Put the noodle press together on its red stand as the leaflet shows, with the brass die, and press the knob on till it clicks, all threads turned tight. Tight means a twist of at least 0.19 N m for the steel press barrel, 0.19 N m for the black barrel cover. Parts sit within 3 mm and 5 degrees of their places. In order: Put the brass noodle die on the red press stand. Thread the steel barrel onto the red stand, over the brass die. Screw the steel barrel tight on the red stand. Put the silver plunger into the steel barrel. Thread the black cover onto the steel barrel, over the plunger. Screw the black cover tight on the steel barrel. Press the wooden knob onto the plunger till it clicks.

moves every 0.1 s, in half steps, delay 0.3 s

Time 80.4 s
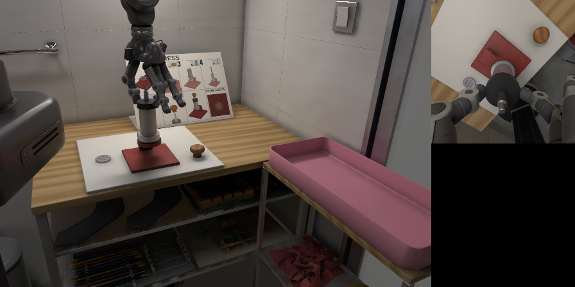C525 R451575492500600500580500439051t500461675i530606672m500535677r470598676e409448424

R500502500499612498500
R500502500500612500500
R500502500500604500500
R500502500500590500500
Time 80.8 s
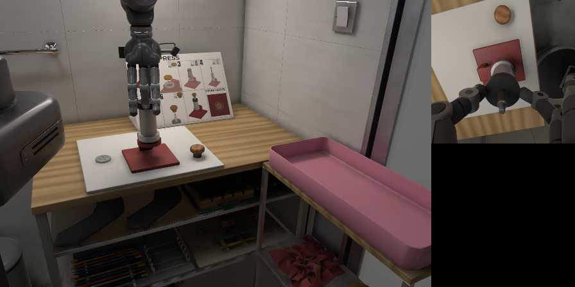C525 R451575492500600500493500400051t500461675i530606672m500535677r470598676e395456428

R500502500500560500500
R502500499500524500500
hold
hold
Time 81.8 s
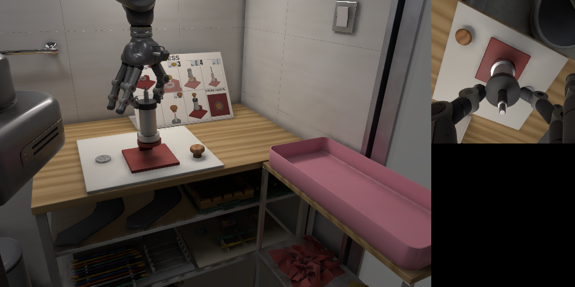C525 R451575493500600500431500427055t500459676i530605672m500538678r470598676e387463430

Rt500494500i500508494m500506500r500514492
Rt500496500i500512492r500516491
Ri500512492m500503500r500514491
Ri500516488r500508494
R500500500500492500500i500510492r500505496
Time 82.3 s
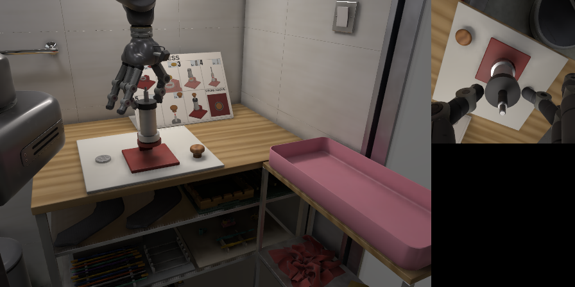C525 R451575492500600500431500427064t500455676i530605672m500542678r470606671e387463430

R500500500500462500500i500507494r500505496
R500500500500430500500i500504496r500505496
R502500499499406498500i500503497r500505496
R500500500500394500500r500505496
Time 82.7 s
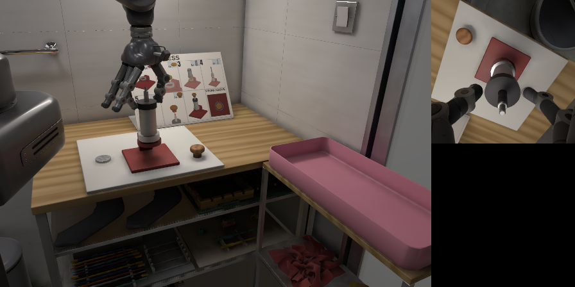C525 R451575493500600500441500419066t500454676i530622660m500544678r470616665e389462429

R500500500498388501500r500505495
R502498499500386500500
R501498502500388500500r500505496
R500500500500388500500
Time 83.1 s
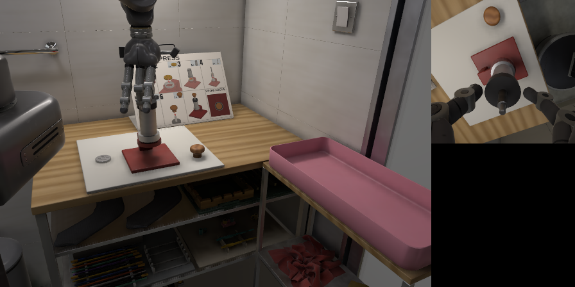C525 R451575492500600500506500400067t500454676i530624657m500544678r470621661e395456428

R500500500500388500500
R500500500498388501500
R500500500498388501500
R500500500500388500500r500502498
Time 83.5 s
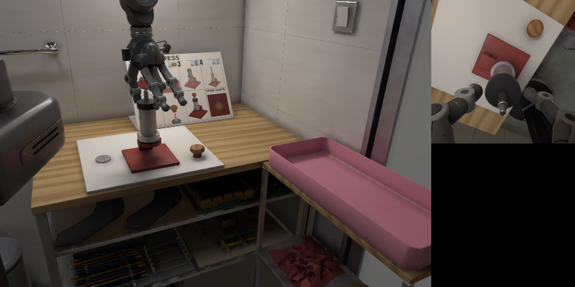C525 R451575493500600500581500442067t500454676i530624657m500544678r470623659e406450425

R500498500500388500500
R500498500498388501500
R500500500498388501500
R500500500500388500500
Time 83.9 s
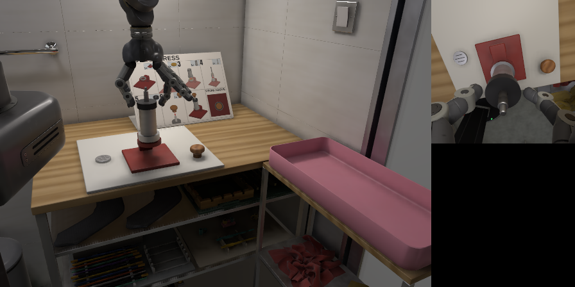C525 R451575493501600500597499526067t500454676i530624657m500544678r470623658e416446423

R500500500501388502500
R500500500498388501500
R500500500498388501500
R497500499500388500500
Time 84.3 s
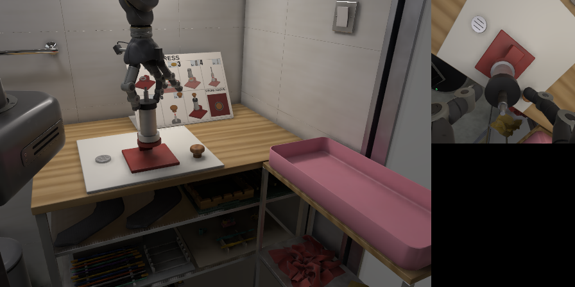C525 R451575493501600500541499591067t500454676i530624657m500544678r470623659e425444420

R499500498500388500500
R499500498500388500500
R500500500498390501500
R502500499498392501500
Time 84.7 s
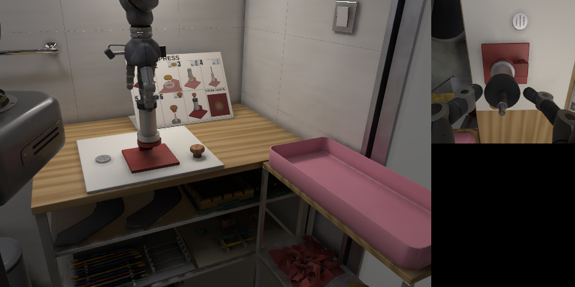C525 R451575493501600500455500590067t500454676i530624657m500544678r470623659e434443418

R502500499500394500500
R500500500500394500500
R500500500500394500500
R500502500500394500500
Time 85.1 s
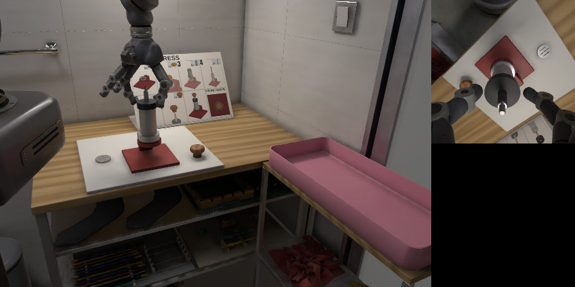C525 R451575493500600500403500525067t500454676i530624657m500544678r470623659e443444416

R499500498500402500500
R500500500500416500500
R500500500500448500500
hold
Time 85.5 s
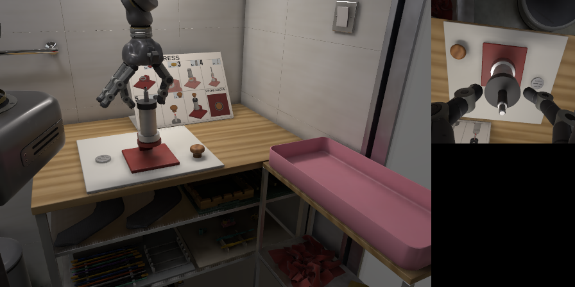C525 R451575492501600500422501438067t500454676i530624657m500544678r470623659e452445414

hold
Rt500502500m500498500r500502498
Rt500505500m500495500
hold
